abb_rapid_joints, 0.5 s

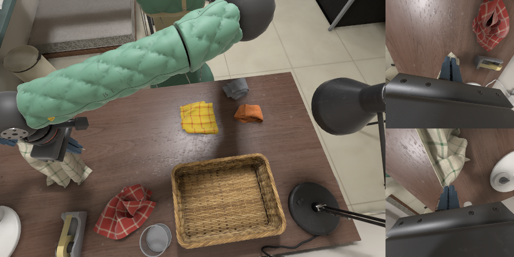R joints 102 68 -103 100 -86 87 -40, 760 -504 211, 0 0 -100, 95 -32 0, 2. L joints 96 -4 -97 69 98 -85 -24, 802 -305 213, 0 0 -100, 99 -10 0, 3. Torso joints 589. Base. Camera 997 16 740, -40 2 -92, 9 100 -1
T_ROB_R: MoveAbsJ [101.7,67.7,-102.5,100.1,-86.3,87.2,-39.7], vmax, fine, tool0;
T_ROB_R: g_MoveTo 1.7;
T_ROB_L: MoveAbsJ [96.3,-4.3,-96.5,68.6,98.1,-85.2,-23.6], vmax, fine, tool0;
T_ROB_L: g_MoveTo 2.5;
Set_torso [588.9];
Set_base [0.0,0.0,0.0];

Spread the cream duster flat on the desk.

T_ROB_R: MoveAbsJ [103.5,63.8,-99.9,100.9,-84.0,90.7,-44.0], vmax, fine, tool0;
T_ROB_R: g_MoveTo 1.0;
T_ROB_L: MoveAbsJ [99.4,3.1,-95.1,77.6,99.7,-87.0,-19.1], vmax, fine, tool0;
T_ROB_L: g_MoveTo 0.0;
